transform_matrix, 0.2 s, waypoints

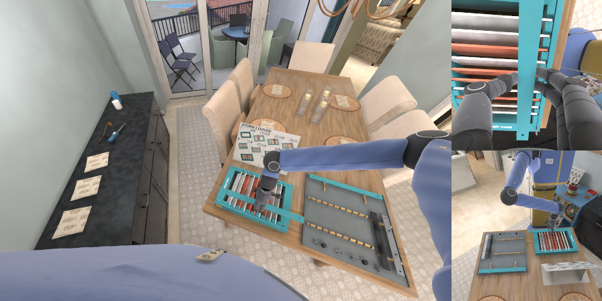R 515 -35 118, 0 -1 -100, -100 2 0, 28, tips 0 -27 176, 15 24 178, -15 24 178. Base. Camera 131 22 975, 61 23 -76, 35 -94 0
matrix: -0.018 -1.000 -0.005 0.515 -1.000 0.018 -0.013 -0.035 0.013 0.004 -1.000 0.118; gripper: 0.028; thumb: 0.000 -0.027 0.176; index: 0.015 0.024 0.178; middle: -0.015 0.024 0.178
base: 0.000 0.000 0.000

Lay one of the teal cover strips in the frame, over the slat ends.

matrix: -0.017 -1.000 -0.005 0.491 -1.000 0.017 -0.011 0.006 0.011 0.005 -1.000 0.117; gripper: 0.013; thumb: 0.000 -0.006 0.168; index: 0.015 0.008 0.173; middle: -0.015 0.007 0.172
